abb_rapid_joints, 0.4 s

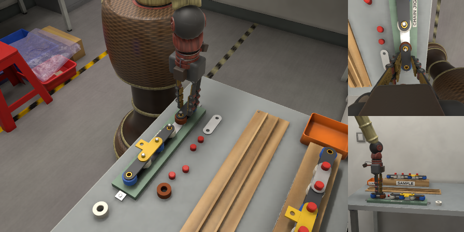R joints 55 15 40 99 0 26 46, 309 -398 848, 0 0 -100, -98 19 0, 29. Torso joints 235. Base. Camera 531 -1027 1481, -27 64 -72, 93 37 -1
MoveAbsJ [55.0,14.7,39.6,99.5,0.1,26.1,46.0], vmax, fine, tool0;
g_MoveTo 29.2;
Set_torso [235.2];
Set_base [0.0,0.0,0.0];

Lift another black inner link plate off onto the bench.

MoveAbsJ [54.3,12.3,38.8,100.9,0.0,27.9,46.8], vmax, fine, tool0;
g_MoveTo 18.4;
